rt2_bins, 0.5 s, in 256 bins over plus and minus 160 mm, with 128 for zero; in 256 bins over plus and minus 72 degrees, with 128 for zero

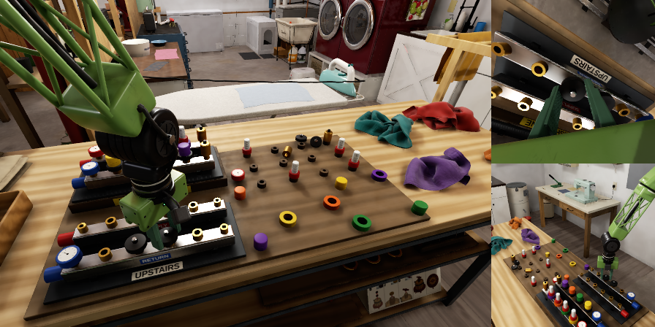R 598 -40 936, 0 1 -100, -95 31 1, 39. Base. Camera 302 -268 1367, 79 17 -59, 21 -98 0

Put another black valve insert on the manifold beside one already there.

0 128 128 129 128 128 128 184 128 128 128
